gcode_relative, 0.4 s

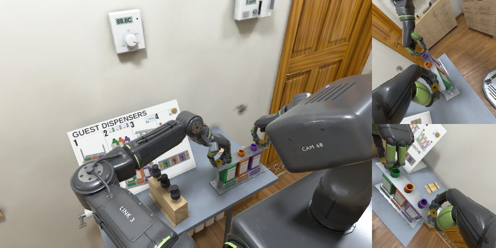R 404 -272 1044, -1 1 -100, 96 29 0, 15, tips 17 31 124, 23 60 124, 7 63 124, -10 41 57, -21 40 52. L 404 -67 1043, 0 1 -100, 0 100 1, 16, tips 17 -32 123, 24 -64 126, 5 -62 124, -9 -41 57, -21 -41 52. Base. Camera -63 295 1625, 73 -37 -58, -48 -87 -4

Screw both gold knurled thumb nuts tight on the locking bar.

T1 G91 G1 X1.6 Y0.1 Z-0.6 A0.0 B0.6 C-41.8 S0.6
T1 M100 (thumb) -1.3 -7.8 3.7
T1 M100 (index) 1.0 1.9 0.8
T1 M100 (middle) -0.3 3.4 1.4
T1 M100 (ring) 0.2 1.0 -1.4
T2 G91 G1 X2.9 Y-0.5 Z0.3 A-0.2 B0.0 C-39.9 S0.0
T2 M100 (thumb) -1.3 7.1 3.0
T2 M100 (index) 0.3 -4.8 1.8
T2 M100 (middle) -0.2 -4.1 2.1
T2 M100 (ring) -1.0 -0.8 -0.7
T2 M100 (little) -0.2 -1.0 -0.6
